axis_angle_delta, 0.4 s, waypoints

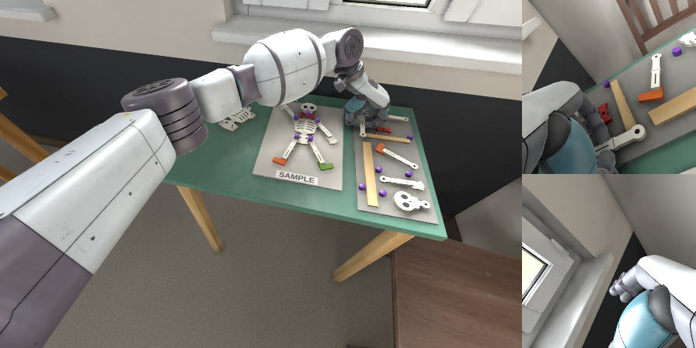R 637 -531 318, 83 29 -48, 14 -94 -32, 119, tips 21 -14 152, 30 130 154, 6 130 154. L 788 -305 2, -1 -4 -100, 11 99 -4, 0, tips 24 -44 132, 27 -73 134, 9 -56 79. Base. Camera 252 2 474, 59 1 -81, 2 -100 0

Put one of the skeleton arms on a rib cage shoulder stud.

right position: 0.0 0.0 0.0; thumb: 0.0 0.0 0.0; index: 0.0 0.0 0.0; middle: 0.0 0.0 0.0
left position: 0.1 0.1 1.5; rotation: 0.87 -0.27 -0.41 0.1; thumb: 0.1 -0.6 -0.2; index: 0.1 0.6 -0.2; middle: 0.0 0.1 0.1
